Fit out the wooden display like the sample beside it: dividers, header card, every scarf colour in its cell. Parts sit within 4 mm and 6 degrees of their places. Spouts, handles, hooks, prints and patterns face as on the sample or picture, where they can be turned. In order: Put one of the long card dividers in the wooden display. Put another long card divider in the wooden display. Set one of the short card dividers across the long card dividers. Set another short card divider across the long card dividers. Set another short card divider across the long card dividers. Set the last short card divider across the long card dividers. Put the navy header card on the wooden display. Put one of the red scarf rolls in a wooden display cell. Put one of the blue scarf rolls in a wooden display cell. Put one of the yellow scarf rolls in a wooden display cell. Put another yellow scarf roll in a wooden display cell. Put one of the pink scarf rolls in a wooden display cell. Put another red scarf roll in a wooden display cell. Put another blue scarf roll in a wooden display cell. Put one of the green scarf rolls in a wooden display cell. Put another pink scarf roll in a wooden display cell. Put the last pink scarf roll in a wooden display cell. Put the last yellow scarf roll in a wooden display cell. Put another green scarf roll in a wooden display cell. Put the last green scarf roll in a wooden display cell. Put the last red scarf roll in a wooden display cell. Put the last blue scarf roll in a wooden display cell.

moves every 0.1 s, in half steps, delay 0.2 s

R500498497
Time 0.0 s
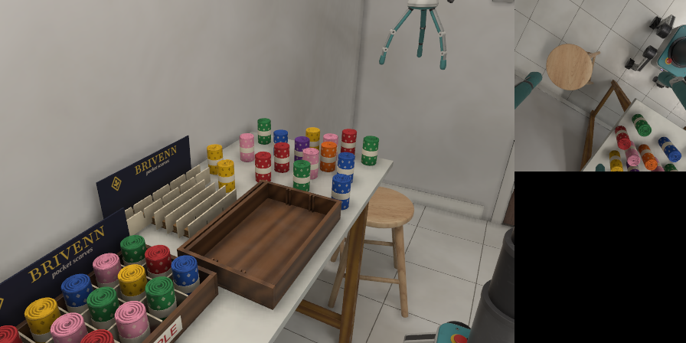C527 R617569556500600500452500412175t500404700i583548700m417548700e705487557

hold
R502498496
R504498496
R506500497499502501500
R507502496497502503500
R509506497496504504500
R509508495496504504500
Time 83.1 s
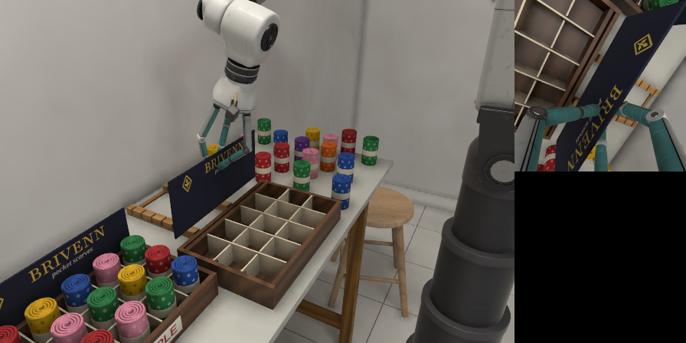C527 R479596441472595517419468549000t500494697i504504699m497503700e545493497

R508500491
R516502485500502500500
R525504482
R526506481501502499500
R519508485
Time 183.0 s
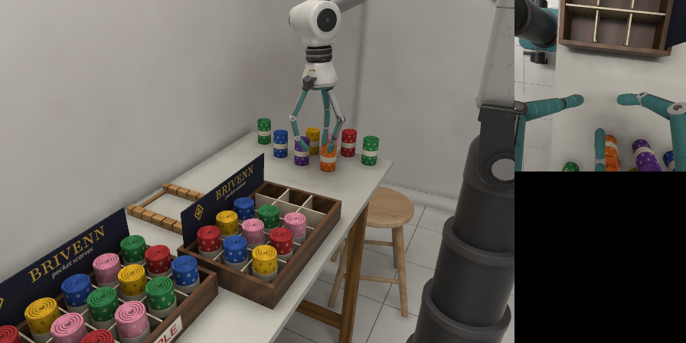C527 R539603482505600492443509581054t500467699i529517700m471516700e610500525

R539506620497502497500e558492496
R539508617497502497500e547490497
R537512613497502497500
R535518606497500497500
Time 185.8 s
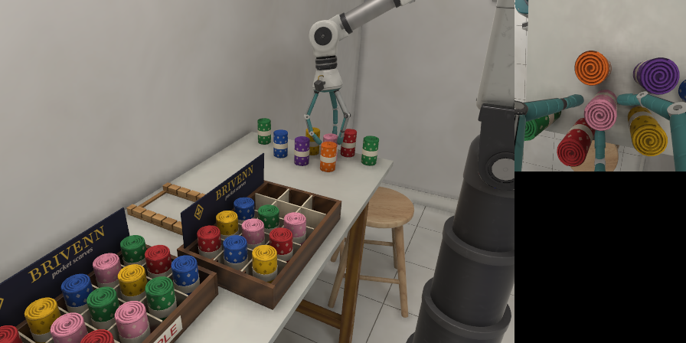C527 R553618525510599487443516581054t500467699i529517700m471516700e623503525

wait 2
Rt500504501i495497500m505498500
Rt500504501
Rt500505500i495497500m505497500
Rt500507500i495497500m505497500
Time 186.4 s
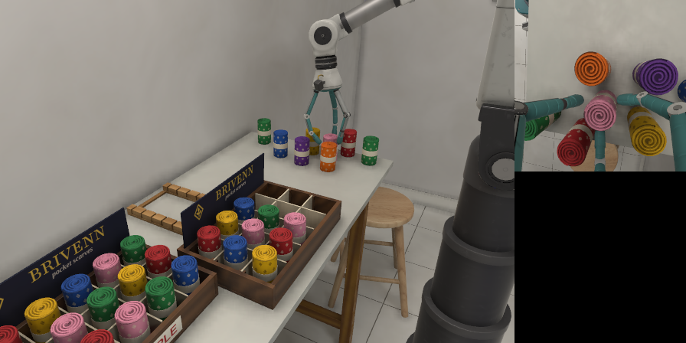C527 R553618525510599487443516581051t500468700i528516700m472516700e623503525

Ri495497500m505497500
Rt500502499i497498499m503499499
Rt500506498i491494497m510494497
Rt500512496i484491494m516491494
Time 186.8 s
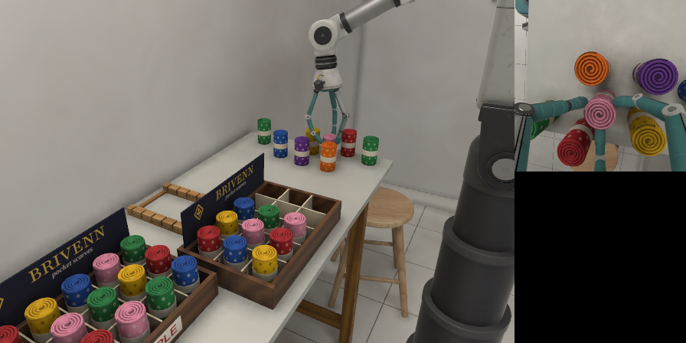C527 R553618525510599487443516581041t500474700i523514700m476514700e623503525

Rt500515495i481490493m519489493
Rt500514496
R500490497i481490494
R500478497m518489494
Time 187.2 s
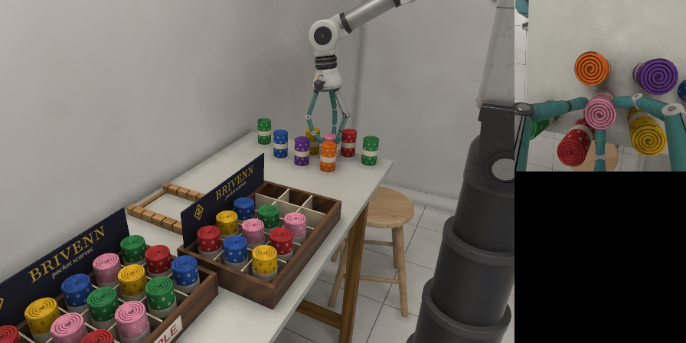C527 R553618525510599487443516581038t500475699i522513699m477513699e623503525

R501450499
R503418497
R498390490500502500500
R491372481500510500500
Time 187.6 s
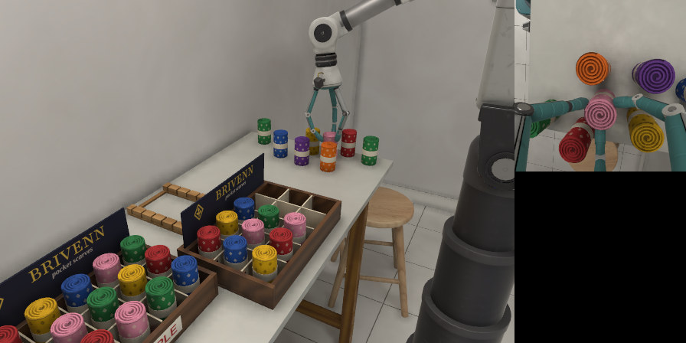C527 R553615525510599487443516581038t500476699i522513699m477513699e624502525

R473386456500524500500e510468501
R452422426500544500500e489476503
R435462396500560500500
R425486381499570499500
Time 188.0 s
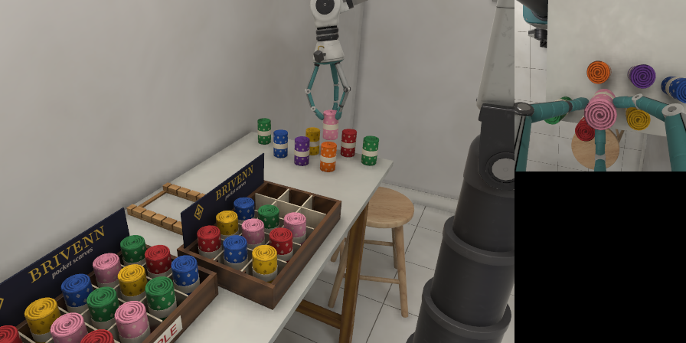C527 R552599524509599487446516582038t500476699i522513699m477513699e629496524

R420494377499574499500t500512497m519490494
R421496376500576500500
R423498374500576500500
R421498373499576501500
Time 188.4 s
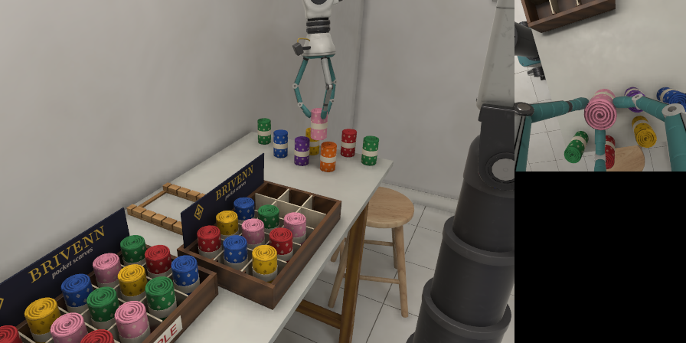C527 R539592506504599485480516597038t500476699i522513699m477513699e622495525

R420498374499576501500e418504498
R421498376499576501500
R423500377500574500500
R423504377500574500500
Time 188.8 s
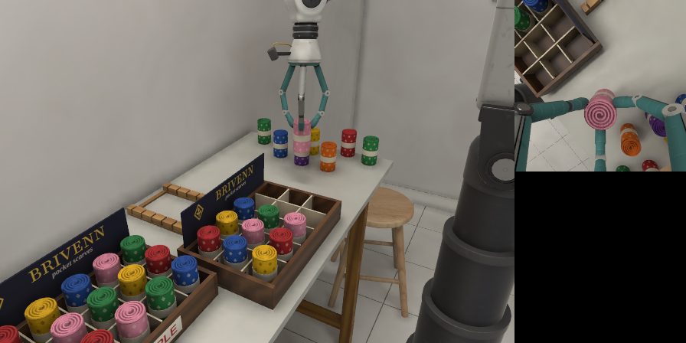C527 R527592488498599485518515597038t500476699i522513699m477513699e608497526

R426510380500572500500
R426516383500570500500
R430524390499566501500e388518459
R438536399500560503500i480491494m519490494e399528456
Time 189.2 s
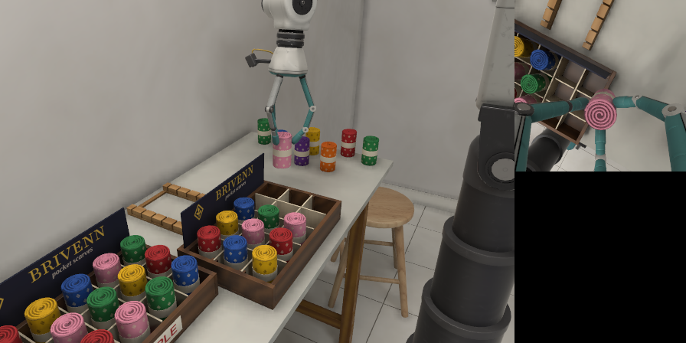C527 R512593466491599487560515578038t500476699i522513699m477513699e589498522

R450542421500548503500e422530461
R470542447500530500500e452532472
R486532474500516500500e477522484
R498518490
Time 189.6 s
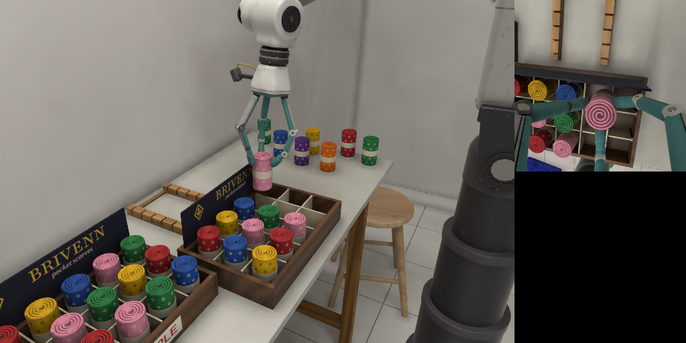C527 R501599449487599491583516553038t500476699i522513699m477513699e571502515

hold
hold
hold
R500498497
